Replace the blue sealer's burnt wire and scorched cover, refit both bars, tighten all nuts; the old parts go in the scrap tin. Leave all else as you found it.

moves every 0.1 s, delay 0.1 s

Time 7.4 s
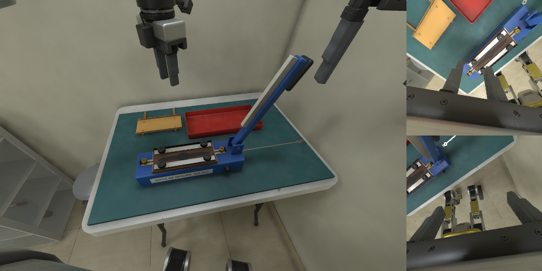C547 R556531303500600500599500485110e607489253 L476553343500600500558500419037e415506306 E509547

L493526481500557500500e484517498
L493526480500557500500e485515497
L493526480500557500500
L494525481500556500500
L494525481500556501500
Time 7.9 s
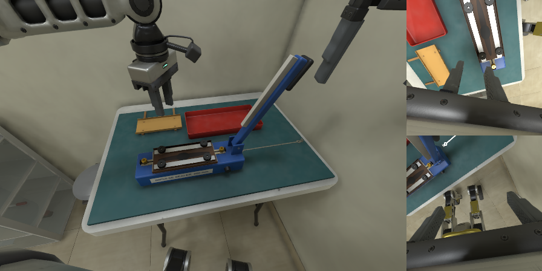C547 R556531303500600500599500485110e607489253 L472569331501600500447501415037e404517304 E509547

L494526480500557501500e489513496
L494526480499557500500e489512495
L493525481499557500500e490513495
L493525481500556500500e491514495
L494524482500552500500e491512495
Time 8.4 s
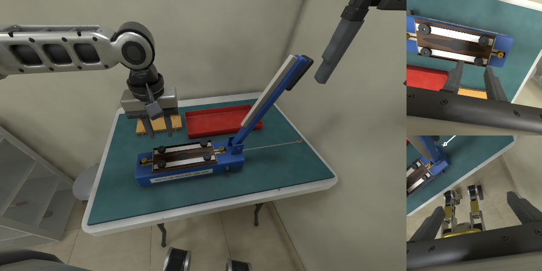C547 R556531303500600500599500485110e607489253 L468583321500600500400500506037e399525301 E509547

L495521484500546500500e494509496
L496515488500535500500
L498510492500523500500
L499506496500513500500
hold
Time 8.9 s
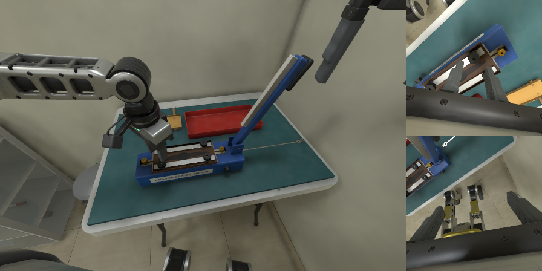C547 R556531303500600500599500485110e607489253 L466592314500600500425500566037e396529300 E509547

L500500499500501500500
L500500500
hold
hold
L500507500500500500496
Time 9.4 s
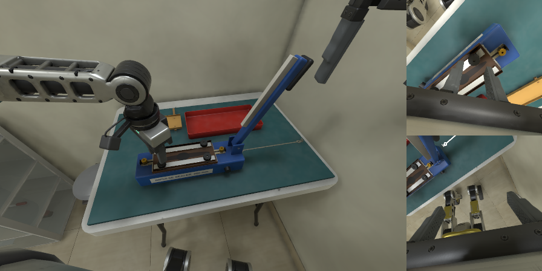C547 R556531303500600500599500485110e607489253 L466592314500600500427500568037e396529300 E509547

L501515501499499500500
L501520501
L501521500500499500500
L500517500
L500512500
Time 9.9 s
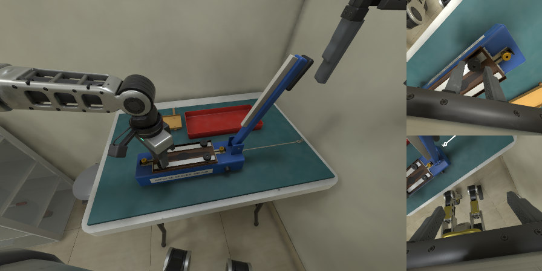C547 R556531303500600500599500485110e607489253 L467600314500600499426500567033e397532301 E509547

L500506500
L500502500
hold
hold
L500500500500500500467
hold
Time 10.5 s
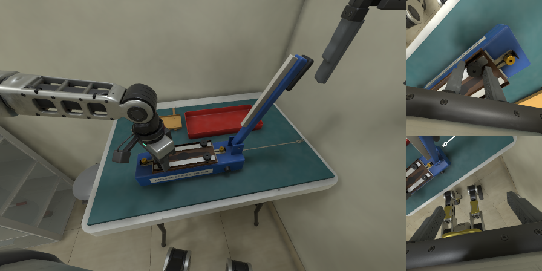C547 R556531303500600500599500485110e607489253 L467603314500600500426500567028e397534301 E509547

hold
hold
L500500500500496500500
L500500500500476500500
L500499500500454500500e499498500
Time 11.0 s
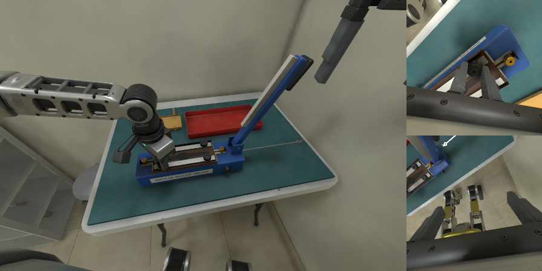C547 R556531303500600500599500485110e607489253 L467603314500600500417500556023e397534301 E509547

L500499500500444500500
L500499500500443500500
L500499500500442500500
L500499500501442500500
L500499500501443500500e501502500
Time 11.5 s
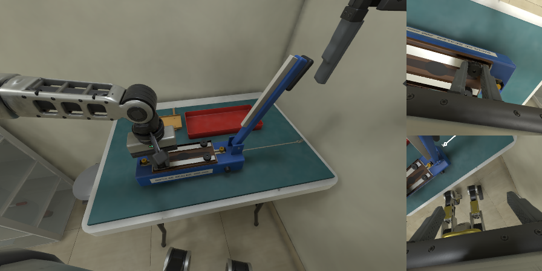C547 R556531303500600500599500485110e607489253 L467603314500600500411500454023e397536300 E509547

L500499500500443500500
L500499500500442500500
L500499500500442500500e500500500
L500499500500443500500
L500499500500443500500
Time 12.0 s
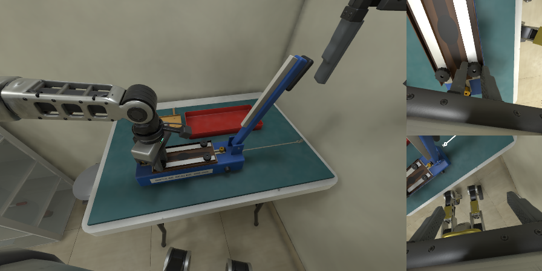C547 R556531303500600500599500485110e607489253 L467603314500600500487500401023e397537300 E509547

L500499500500442500500
L500499500500442500500e500500500
L500499501500443500500
L500499501500443500500
L500499501500442500500
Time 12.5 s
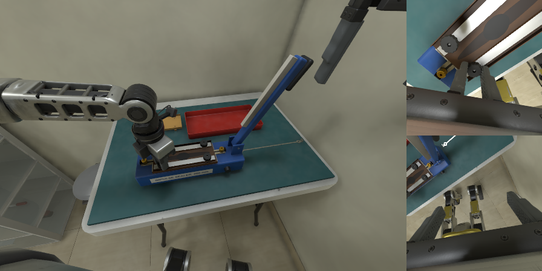C547 R556531303500600500599500485110e607489253 L467603314500600500587500451023e397538300 E509547

L500499501500442500500
L500499501500443500500e501502500
L500499501500443500500
L500499501500442500500
L500499501500442500500e501501500
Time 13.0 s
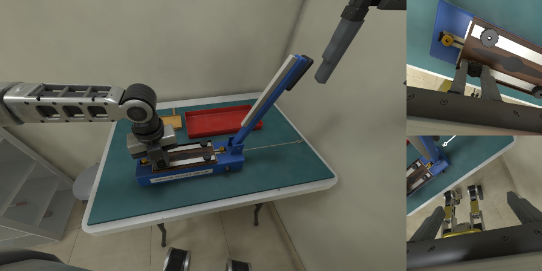C547 R556531303500600500599500485110e607489253 L467603314500600500590500544023e396540300 E509547

L500499501500443500500
L500499500500447500500
L500499500500466500500
hold
L500499500500498500500
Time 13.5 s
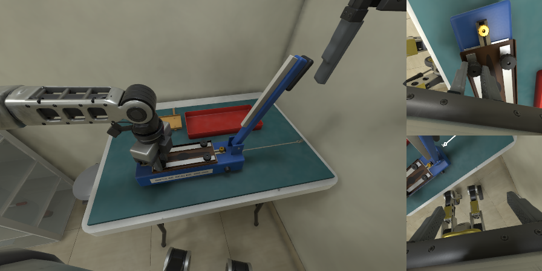C547 R556531303500600500599500485110e607489253 L467603314500600500527500596023e396542299 E509547

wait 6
L500498500
hold
hold
L500498500500500500510
hold
L500499500
